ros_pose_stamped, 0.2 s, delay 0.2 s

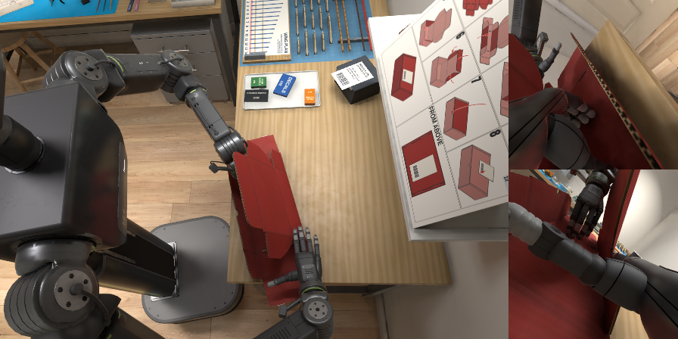R 471 -154 804, 3 34 -94, 7 94 35, 81, tips 102 1 27, 19 123 79, 4 128 87, -14 122 82, -33 101 73. L 385 39 815, 26 1 -96, -10 99 -2, 68, tips 13 1 104, 17 -79 105, 3 -79 106, -10 -79 102, -24 -80 90. Base. Camera 409 -301 1723, -2 44 -90, 98 -16 -10
right_pose: {position: {x: 0.4707, y: -0.1543, z: 0.8039}, orientation: {x: 0.039, y: 0.984, z: 0.175, w: 0.006}}
right_gripper: {position: 0.0806}
right_thumb: {thumb_x: 0.1024, thumb_y: 0.0009, thumb_z: 0.0267}
right_index: {index_x: 0.0187, index_y: 0.1228, index_z: 0.0785}
right_middle: {middle_x: 0.0036, middle_y: 0.1279, middle_z: 0.0870}
right_ring: {ring_x: -0.0145, ring_y: 0.1222, ring_z: 0.0816}
right_little: {little_x: -0.0334, little_y: 0.1014, little_z: 0.0733}
left_pose: {position: {x: 0.3850, y: 0.0386, z: 0.8149}, orientation: {x: -0.053, y: 0.990, z: -0.001, w: 0.134}}
left_gripper: {position: 0.0677}
left_thumb: {thumb_x: 0.0133, thumb_y: 0.0011, thumb_z: 0.1043}
left_index: {index_x: 0.0168, index_y: -0.0790, index_z: 0.1054}
left_middle: {middle_x: 0.0030, middle_y: -0.0794, middle_z: 0.1056}
left_ring: {ring_x: -0.0104, ring_y: -0.0793, ring_z: 0.1022}
left_little: {little_x: -0.0236, little_y: -0.0802, little_z: 0.0897}
base: {forward: 0.0000, left: 0.0000, turn_left: 0.000}

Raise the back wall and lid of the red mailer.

right_pose: {position: {x: 0.4696, y: -0.1544, z: 0.7987}, orientation: {x: 0.039, y: 0.984, z: 0.175, w: 0.007}}
right_thumb: {thumb_x: 0.1020, thumb_y: 0.0010, thumb_z: 0.0267}
right_index: {index_x: 0.0225, index_y: 0.1201, index_z: 0.0818}
right_middle: {middle_x: 0.0036, middle_y: 0.1278, middle_z: 0.0871}
right_little: {little_x: -0.0330, little_y: 0.1015, little_z: 0.0728}
left_pose: {position: {x: 0.3837, y: 0.0391, z: 0.8045}, orientation: {x: -0.054, y: 0.990, z: -0.003, w: 0.130}}
left_gripper: {position: 0.0528}
left_thumb: {thumb_x: 0.0234, thumb_y: -0.0149, thumb_z: 0.1043}
left_index: {index_x: 0.0197, index_y: -0.0710, index_z: 0.1064}
left_middle: {middle_x: 0.0030, middle_y: -0.0792, middle_z: 0.1055}
left_ring: {ring_x: -0.0105, ring_y: -0.0800, ring_z: 0.1022}
left_little: {little_x: -0.0236, little_y: -0.0802, little_z: 0.0898}
base: {forward: -0.0001, left: 0.0000, turn_left: 0.000}
